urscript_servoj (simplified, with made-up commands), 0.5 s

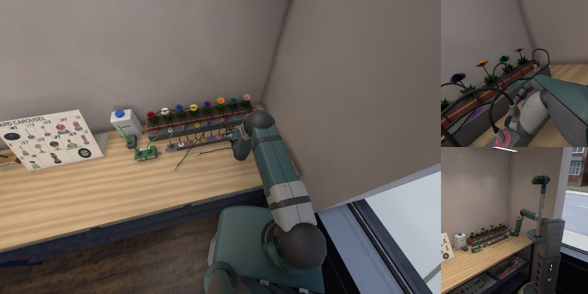R joints -21 76 95 -63 74, 658 264 70, 46 79 -41, 87 -49 2, 2, tips 18 34 106, 19 57 108, 7 45 63. Torso joints 775. Base. Head 10 57. Camera 9 185 893, 53 9 -84, 17 -99 0
servoj([-0.3598, 1.3243, 1.6619, -1.0930, 1.2860])
rq_move(250)
set_thumb([0.018, 0.034, 0.106])
set_index([0.019, 0.057, 0.108])
set_middle([0.007, 0.045, 0.063])
set_torso([0.775])
set_base([0.000, 0.000, 0.0000])
set_head([0.1719, 0.9980])

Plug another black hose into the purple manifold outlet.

servoj([-0.3595, 1.3845, 1.6123, -1.1242, 1.2974])
rq_move(254)
set_thumb([0.018, 0.040, 0.103])
set_index([0.020, 0.048, 0.103])
set_base([0.000, 0.000, -0.0003])
